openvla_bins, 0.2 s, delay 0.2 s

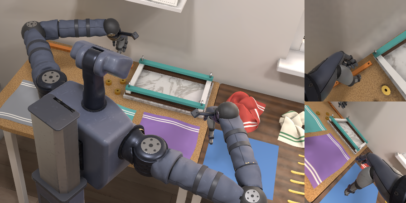R 212 104 1679, -8 72 69, -4 -69 72, 96, tips 15 -12 123, 21 106 124, 4 106 125, -13 107 122, -28 104 102. L -142 -226 2048, -8 73 68, -29 64 -71, 28, tips 15 -25 124, 21 -68 125, 4 -68 125, -12 -69 121, -28 -70 109. Base. Camera 2144, 8 -72 -69

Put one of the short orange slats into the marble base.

128 128 128 128 128 128 255 128 128 128 128 128 128 128 128 128 128 128 128 128 128 128 113 132 151 128 128 128 75 128 128 128 128 128 128 128 128 128 128 128 128 128 128 128 128 128 128
